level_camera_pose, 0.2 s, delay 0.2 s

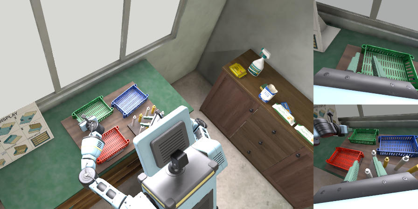R 171 1522 809, -77 56 31, 38 0 93, 42. L -234 1625 846, -57 56 60, 73 1 68, 36. Base. Camera 2545, 14 84 52, 99 -16 0
R543880452423556531538500593042 L442906462443556560573501568036 B500500500

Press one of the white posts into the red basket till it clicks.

R542881451423556531537500593042
